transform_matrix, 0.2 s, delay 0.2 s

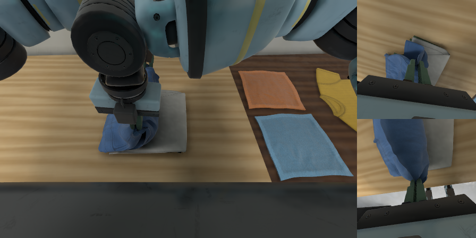R 362 104 965, 0 14 -99, 1 -99 -14, 4. L 594 105 961, -1 15 -99, 1 -99 -15, 10. Base. Head 0 58. Camera 198 0 1251, 53 0 -85, 0 -100 0
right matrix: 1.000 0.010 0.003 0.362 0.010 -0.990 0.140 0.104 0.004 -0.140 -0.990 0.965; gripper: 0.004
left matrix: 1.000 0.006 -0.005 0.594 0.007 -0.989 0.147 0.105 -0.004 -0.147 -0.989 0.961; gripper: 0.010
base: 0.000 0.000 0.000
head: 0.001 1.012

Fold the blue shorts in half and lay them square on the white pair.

right matrix: 1.000 0.010 0.004 0.361 0.009 -0.990 0.142 0.129 0.006 -0.142 -0.990 0.966; gripper: 0.000
left matrix: 1.000 0.006 -0.006 0.593 0.006 -0.989 0.147 0.129 -0.005 -0.147 -0.989 0.960; gripper: 0.006
base: 0.002 -0.025 0.000
head: 0.001 1.010
